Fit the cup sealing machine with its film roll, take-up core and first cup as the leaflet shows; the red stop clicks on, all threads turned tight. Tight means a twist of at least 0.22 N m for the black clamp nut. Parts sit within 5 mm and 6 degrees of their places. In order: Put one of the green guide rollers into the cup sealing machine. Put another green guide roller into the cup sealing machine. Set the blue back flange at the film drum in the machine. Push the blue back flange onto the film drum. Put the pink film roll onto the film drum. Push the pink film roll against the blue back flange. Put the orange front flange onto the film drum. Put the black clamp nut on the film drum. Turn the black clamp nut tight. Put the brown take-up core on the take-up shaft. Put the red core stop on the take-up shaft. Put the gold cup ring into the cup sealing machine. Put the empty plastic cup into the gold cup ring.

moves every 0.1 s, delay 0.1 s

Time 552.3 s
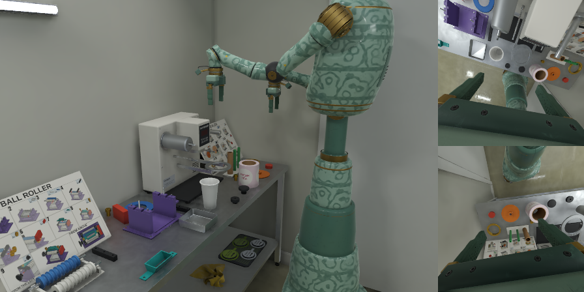C517 R574593726501600500460500408110e644553733 L493569654500600500540500592110e558532628

hold
R499503499500500501500
R497508498501500503500
R493517496503500506500
R488527494505500510500 L501499499
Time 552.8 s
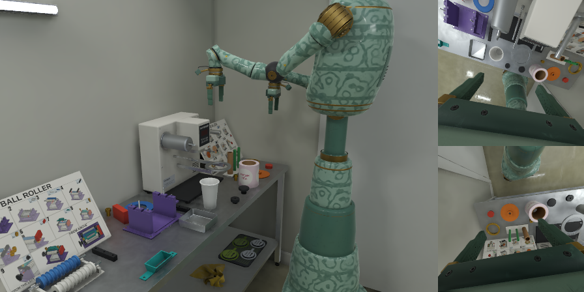C517 R573596726498600501460500408110e644554733 L492569654500600500540500592110e558532628

R483536491507500514500
R479542490508500517500
R478545489508499519500
R478546489508499519500
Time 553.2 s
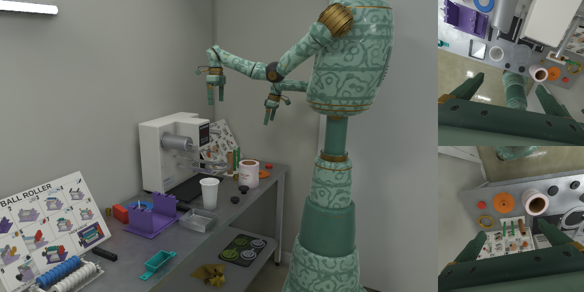C517 R565612722479597510459501409110e648555729 L493569654500600500540500592110e558532628

R478545489508500519500
R479544489508500519500
R480542488508499518500
R483537489507499516500
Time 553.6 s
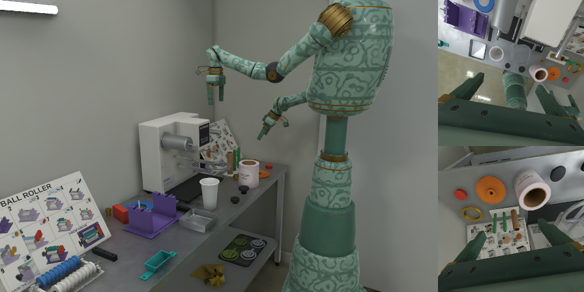C517 R556631718455587521459501409110e647557724 L493569654500600500540500592110e558532628

R487527491505500513500
R492518493503499508500
R496509496501499504500
R499503498500500502500
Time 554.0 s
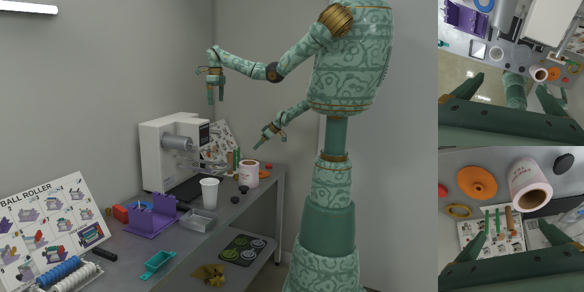C517 R551642714442577526460501408110e641558714 L493569654500600500540500592110e558532628

hold
R501500500
hold
Le497501494
Le492503485
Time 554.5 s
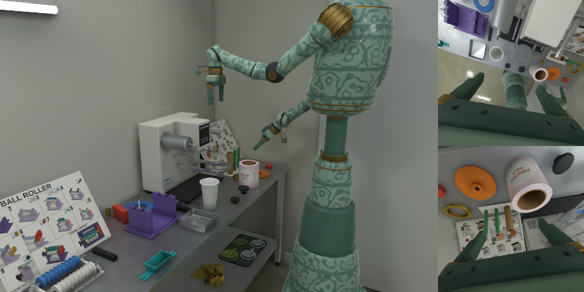C517 R551642714441577526460500408110e641559714 L493569654500600500540500592110e558532628

Le488503478
L500500499e486502475
Le484499473
Le483496472
